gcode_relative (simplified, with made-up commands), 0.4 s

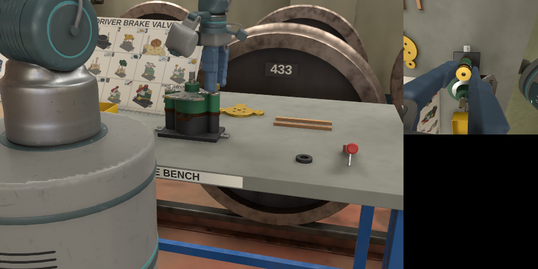R 436 -256 988, 0 1 -100, -88 47 1, 28. Camera -670 -273 1251, 94 3 -33, 4 -100 1

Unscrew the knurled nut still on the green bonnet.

G91 G1 X0.1 Y-11.0 Z0.1 A0.1 B-0.1 C49.2 S16.1
